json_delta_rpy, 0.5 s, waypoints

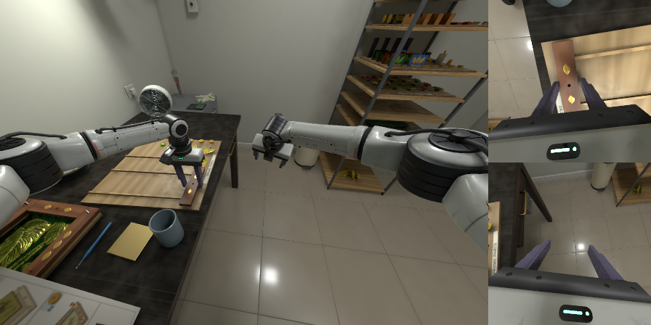R 688 -21 86, 52 0 -85, -22 -97 -14, 96. L 566 279 32, 0 0 -100, -6 100 0, 57. Base. Camera 154 11 528, 75 10 -65, 14 -99 0

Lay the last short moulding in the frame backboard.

{"right": {"position": {"x": 0.0, "y": 0.1, "z": 0.0}}, "left": {"position": {"x": -0.1, "y": -0.1, "z": 4.4}, "grip": 0.26}}
